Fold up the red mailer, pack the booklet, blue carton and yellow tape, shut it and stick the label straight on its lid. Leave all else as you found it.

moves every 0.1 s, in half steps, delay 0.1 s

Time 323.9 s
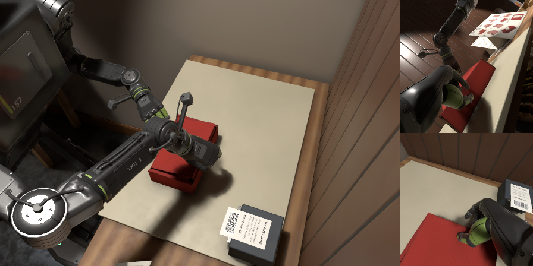C555 R496699376497588548592522466024t517519624i516574625m506543572r490540564l479540558e424644303 L463711396554564445486571569004t515467624i515438626m507456575r490460566l479461560e368697471

R498518500495500486500
hold
hold
Rt499502499
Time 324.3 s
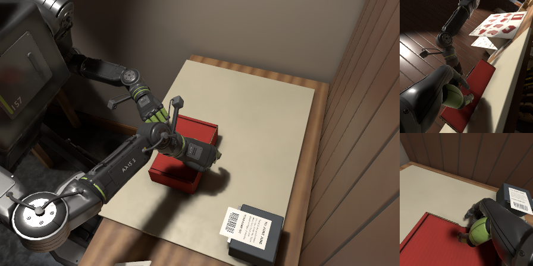C555 R497703376509590543594507466025t516519625i516574625m506543573r490540564l478540558e423646302 L463711396554564445486571569004t515467624i515439626m507456575r490460566l479461560e368697471

Rt499503499
R498502498
R498504498
Rt498502500
R498504498
hold
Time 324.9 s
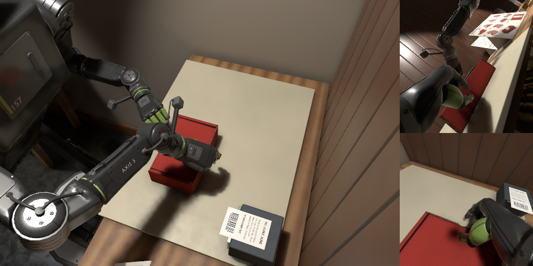C555 R497703376509590544594508466023t516520624i516574625m506543573r490540564l478540558e423646302 L462711396554564445486571569004t515467624i515439626m507456575r490460566l479461560e368697472

R500506500
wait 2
R498484490496484492500t498506500i499495500m500500502r500500502l501499501 L493500518500504500500
R497466482491468486500t499511500i500489500 L490502537500506500500
R499466476489454483500t500510500i500488500 L498504546
R497484472489446481500t501504500i501495499e482466463 L510504546
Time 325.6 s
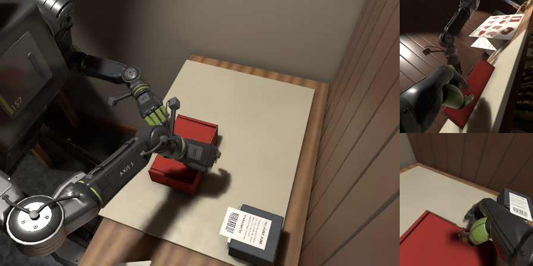C555 R497701374508590542596504473019t514524624i515571625m506543573r490540565l479539559e422644299 L462712399553564444488571570004t515467624i515439626m507456575r490460566l479461560e368696474

R496492468489442479500t501516496i502484495m500500498r500500498l500501498 L514506545
R499494470489444481500t500502500i500498500m500501500r500499500l500501500 L516506541
R499496474491452482500t500499500i499501500r500500501l500500501 L509504526
R497494480491460484500t501509497i501492497m500500499r500500499l500500499
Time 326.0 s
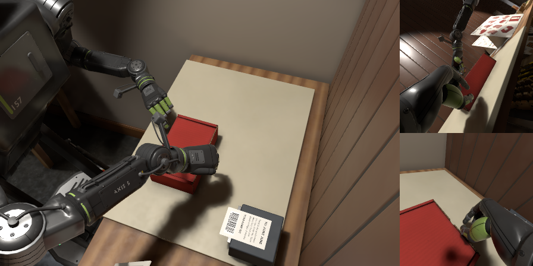C555 R496699368505593537599489513000t515537622i517556623m506543573r490540565l479539558e419636292 L464713408553564444488571570004t515467624i515439626m507456575r490460566l479461560e369695477

R497494480491466486500t500497501i500503501m500499500r500501500l500500501
R499494480491466486500t501505499i501495499m500499499r500500499l500500499 L498498500
R497498482491464486500t501511496i502490496m500500497r500500497l500500498e483550485
R495498482493462488500t500496502i499505502m500500501r500500501l500500501e479580487
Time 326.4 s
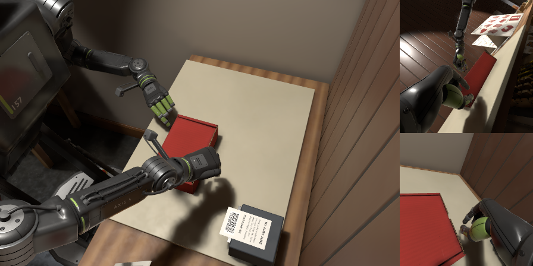C555 R497698363506595531587480545000t516537623i516556624m506543573r490540565l479539559e418631291 L465713411553564444488571570004t515467624i515439626m507456575r490460566l479461560e369695478

R495498478491456486500e478576493
R495496474489448481500t499492502r500500502l500500502
R495514472489444481500
R493544476491448486500
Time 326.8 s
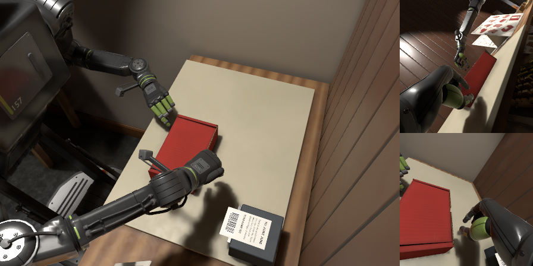C555 R496698358507596527566475571003t515534624i516560626m506543574r490540566l478539560e414647289 L465714411552564444488571570004t515467624i515439626m507456575r490460566l479461560e369695478

R489566483496456492500
R489570487498466496500
R484552495500478498500 L504498498
R474524503 L512498493
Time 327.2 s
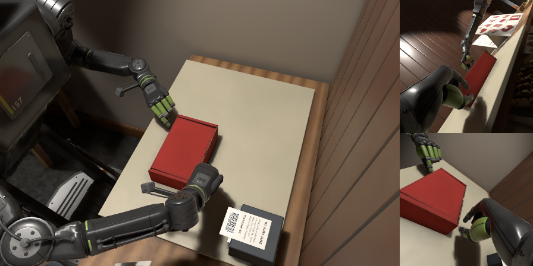C555 R495710354505596526538474589004t515533624i516561626m506543574r490540566l478539560e416657297 L465714411552564444488571570004t515467624i515439626m507456575r490460566l479461560e369695478

R474504503e485498481 L522498493500502500500
R482498495500502498500 L528498499502506502500
R489498489502504498500 L536496502504510506500
R489500485504504498500 L548496504504512508500
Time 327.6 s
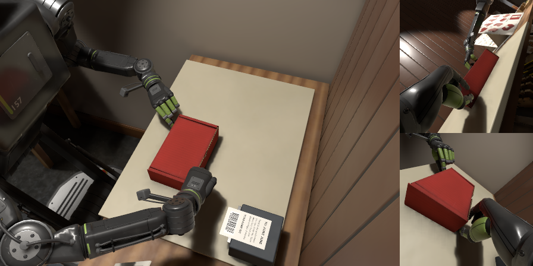C555 R490713354505596526534474590004t515533624i516561626m506543574r490540566l478539560e413659295 L469714410551565443489570570003t515467624i516440625m507456575r490460566l479461560e375696478

R487500481506504496500 L566496501504516510500
R483500481508506494500i500500499 L580494496507520512500i500498500
R479500483510506494500 L590494492509522512500
R477500487510506496500 L591494487509524512500
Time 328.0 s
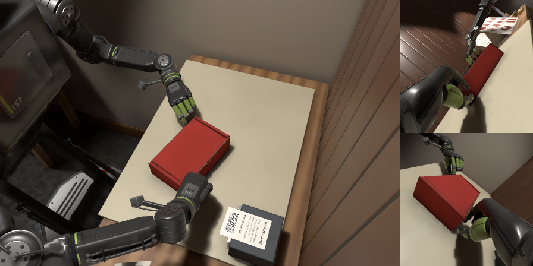C555 R488713351509595530537469588004t515533624i516560626m506543574r490540566l478539560e408661290 L483714410539570440493567574003t515467624i516441625m507456575r490460566l479461560e396697482

R476500495508506496500 L587494482509522512500i499497500
R472500501508508494500 L581492478511522511500
R464500510508508494500 L571492474511522513500i499498501
R457500518508506494500i499501501 L559492473511520511500
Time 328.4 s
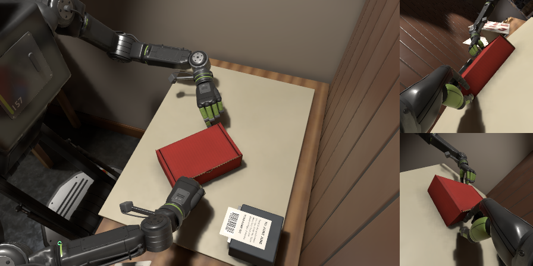C555 R484714349514593535540462584004t515533624i516560625m506543575r490540566l478539560e401664285 L502713406521577440501562579004t515467624i515439625m507456575r490460566l479461560e424692477

R451500528508506494500e463510480 L551494469511520511500
R454500532508506494500e467508484 L544494466513522511500
R460500536508508494500e471510489 L540494462513522511500
R462502540508508494500e476514495 L538494458511520511500
